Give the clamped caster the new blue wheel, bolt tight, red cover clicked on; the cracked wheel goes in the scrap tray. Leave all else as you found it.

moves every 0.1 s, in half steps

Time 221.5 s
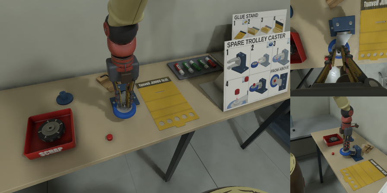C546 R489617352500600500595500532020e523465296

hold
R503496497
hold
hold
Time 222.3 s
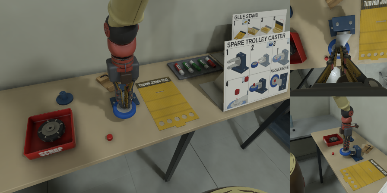C546 R489617352500600499595500531010e523465296

R504498499500544500500
R504498499500586500500
R503498497500608500500
R503498497500610500500
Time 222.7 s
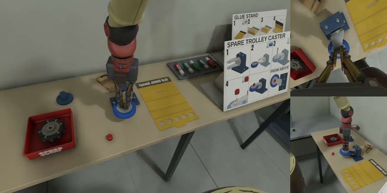C546 R490617352500600500599500484010e523465296

R503498497498612501500
R503498497498612501500
R503498497498610501500
R503498497500610500500
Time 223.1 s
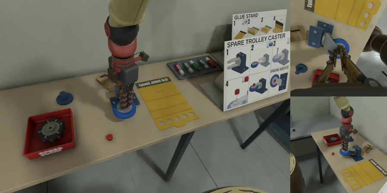C546 R490617352500600500559500419010e523465296

R501498497500612500500
R501498497498612501500
R501498497498610501500
R501498497498610501500
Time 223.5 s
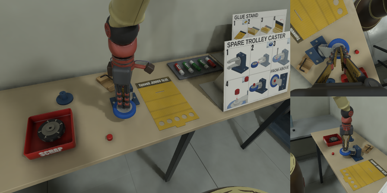C546 R490617352500600500484500401010e523465296

R501498497500610500500
R501498497498612501500
R501498497498612501500
R499498498498612501500
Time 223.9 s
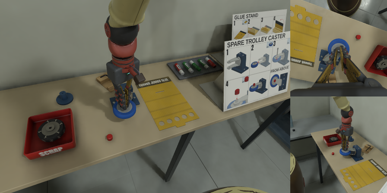C546 R490617352500600499419499441010e523465296

R499498498500610500500e495502510
R499498498500610500500
R500498500501610502500
R500496500499612503500
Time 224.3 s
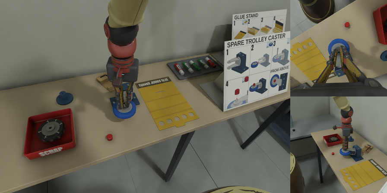C546 R490617351500600500400500505010e522465296

R500496500499612503500
R500496500500610500500
R500496500500610500500
R502496499500610500500
